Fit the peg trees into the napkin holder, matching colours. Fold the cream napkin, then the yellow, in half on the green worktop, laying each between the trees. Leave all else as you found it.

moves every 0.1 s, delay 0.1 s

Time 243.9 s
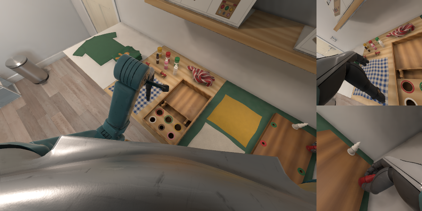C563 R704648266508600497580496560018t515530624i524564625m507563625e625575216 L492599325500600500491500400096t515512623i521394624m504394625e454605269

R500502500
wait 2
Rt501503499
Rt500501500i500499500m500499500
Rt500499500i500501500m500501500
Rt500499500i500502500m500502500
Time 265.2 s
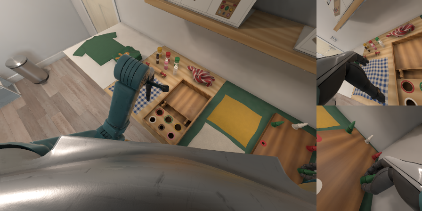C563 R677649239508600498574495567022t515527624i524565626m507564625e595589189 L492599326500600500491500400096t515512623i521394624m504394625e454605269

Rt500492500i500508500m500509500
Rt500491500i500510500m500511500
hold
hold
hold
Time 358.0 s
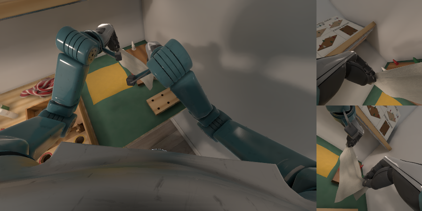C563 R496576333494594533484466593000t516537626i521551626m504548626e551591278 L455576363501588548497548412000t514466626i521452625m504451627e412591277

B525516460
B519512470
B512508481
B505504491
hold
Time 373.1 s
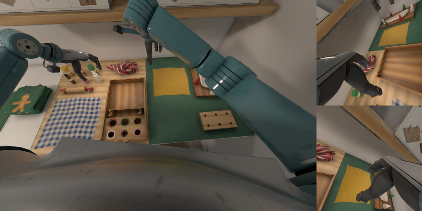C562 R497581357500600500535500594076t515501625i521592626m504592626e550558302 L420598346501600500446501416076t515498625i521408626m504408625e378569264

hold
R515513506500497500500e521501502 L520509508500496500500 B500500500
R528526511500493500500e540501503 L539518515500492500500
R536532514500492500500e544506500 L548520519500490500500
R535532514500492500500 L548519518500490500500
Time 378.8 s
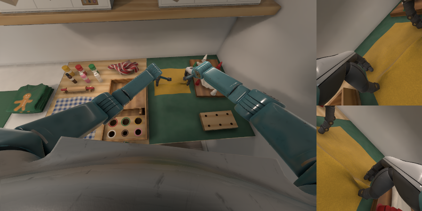C562 R552648379500600501490499599031t515510624i521553626m504559625e581578290 L499648376500600501499501400042t515485624i521437626m504420626e454589294

Ri500493499m500494500 Lt500494500i500506500m500506500
Rm500495500 Li500506500m500506500
Rm500494500 Lt500494500i500507500m500506500
Rt500513500i500497499m500497499 Lt501494500i500508499m500506499
Rt501520498i499494497m501495497 Lt500494500i500506499m500506500
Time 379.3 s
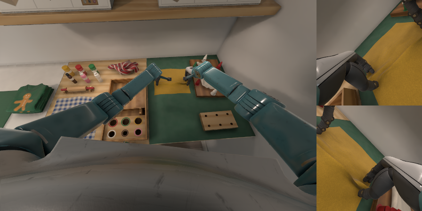C562 R552648379500600501490499599020t515515625i521545624m504554625e581578290 L499648376500600502499502400027t515478625i521444627m504429625e454589294

Rt501525496i499490495m501493496 Lt500494500i500503499m500506500
Rt501522496m500493498 Lt500494500m500505500
Rt501513497i500496498 Lt500494500m500506500
Rm500497500 Lt500493499m500506499
Rt501514497m500497500 Lt500492499m500506499
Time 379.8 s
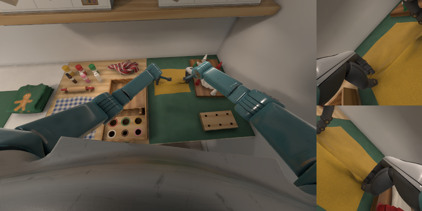C562 R552648378500600501490499599001t516527623i518541622m504546623e581578290 L499648376500600501499501400017t514474625i521446626m504438625e454589294

Rm500497500 Lt501492500m500505500
Rt501514497m500497500 Lm500504500
Rt501515496m501497499 Lt501497499m500504500
R500502501 Lm500505500
Lm500505500
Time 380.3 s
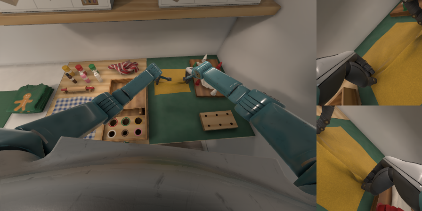C562 R552648378500600501490499599000t515528624i518542622m505543623e581578290 L499648375500600501499501400011t515471625i521446626m504444625e454589294

Lm500505500
Lt500499500m500505500
Lm500505500
Lm500506500
Lt500495499i499504499m500502499
Lt501488497i499509497m500503497
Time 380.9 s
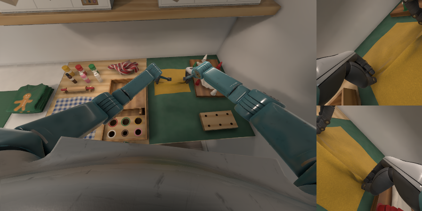C562 R552648378500600501490499599000t515528624i518542622m505543623e581578290 L499648376500600501499501400005t515468624i521446626m504451626e454589294

Lt502483495i499513496m501505497
Lt502485495i499511496
hold
Lt502484495i499511495m500505498
hold
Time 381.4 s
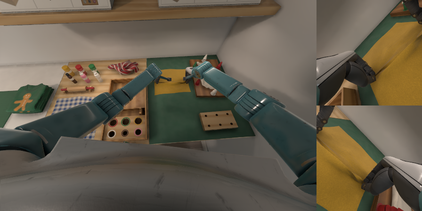C562 R552648378500600501490499599000t515528624i518542622m505543623e581578290 L499648376500600501499501400000t515464624i521450625m505453625e454589294

hold
Lt501484494
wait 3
R500501500t501512497i502495498m499499500 Lt501487496i498510496m500504498
R500500500t501510498i502497499 L500500500t501488497i498508497
R500498501t501509498 L500499500t501490497m500503499
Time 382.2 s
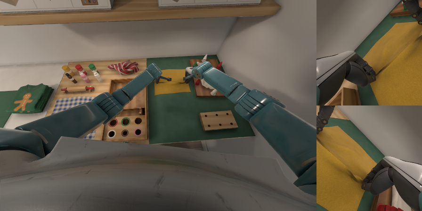C563 R551648378500600501490499599000t516529624i521542623m504543624e582578290 L499648375500600501499501400000t515464624i521450625m504453625e454589294

R500496501i499498499m501500500 L500497500i499508497
R500492500t500507498i499498499 L500492500t501491497
R500488500 L500488499i499507497
R500485500t500506499i500498499m499500500 L500485500
R500484500 L500484500t501491498
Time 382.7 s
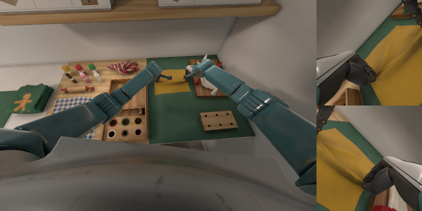C563 R552643378500600501490499599000t515530624i521543623m505544624e584577290 L499644375500600501499501400000t515464624i521451625m504453625e453589294

R500484500t501505499 L500483501
R500485500i499498499 L500485500
R500490500 L500490500
R500495500 L500496500i499507498
L500499500
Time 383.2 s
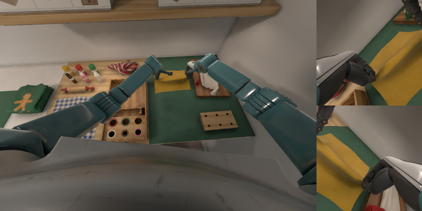C563 R551637378500600501490499599000t515531624i520544623m504545624e587575290 L499637375500600501499501400000t515464624i521450625m504452626e451589294

hold
hold
hold
R500483503e505490505 L500482504500501500500e497493508
R500465506499501500500 L500464509
R500456508 L499456511500501500500
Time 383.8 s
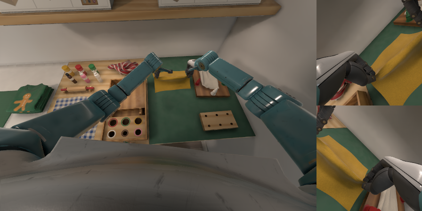C563 R552630379500600501490499600000t515531624i520544623m504545624e589571292 L499629377500600501498501400000t515464625i521450625m504452626e450586297

R499461506 L499461509499501500500
R500480501 L500480503
R500502494 L500502495
R501516485 L500517485
R500520478 L500521478
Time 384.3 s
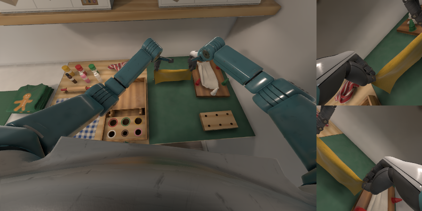C563 R552623378500600500491500600000t515531624i520544623m504545624e592569291 L499623376500600500497500400000t515464625i521450625m504452626e450585298

R500522474 L501522474
R501523473 L501523473
R501523472 L500523473
R500523472e513510483 L500522472
R500523472 L501522472
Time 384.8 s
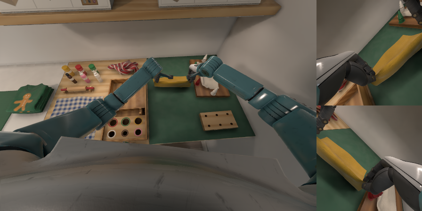C563 R552636362500600500491500600000t515531624i520544623m504545624e599577282 L500636360500600500497500400000t515464625i521450625m504452626e445595287

R501522473 L501522473e491513483
R501519476 L501519477
R500515480 L500516480
R500512483 L500512483
R500511485 L500511484
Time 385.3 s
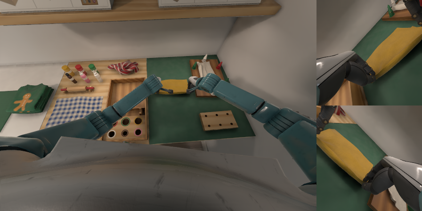C563 R552644351500600500491500600000t515531624i520544623m504545624e603581274 L500644350500600500497500400000t515464625i521450625m504452626e442601279

R501510486 L501510485
R501509486 L500509487
R500505491 L500505492
L500502497
hold
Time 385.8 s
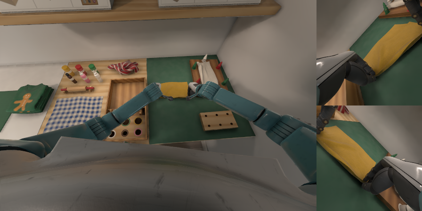C563 R552647346500600500491500600000t515530624i520544623m504545624e605583270 L500648344500600500497500400000t515464625i521451625m504452626e441603275

hold
Rt500504499i500498499 L500500499t501492498i499506498
R500500499t500499500i501506502m500508502 Lt501499499i500498500m500495500
Rt500491500i501520503m500522502 L500499499t501511500i501480503m500485501
R500499499t500485500i500528502m500532502 L500499499t501519500i500474501m500474501
R500498498i500525500m500521499 L500499498t500519500i500474499m500480500
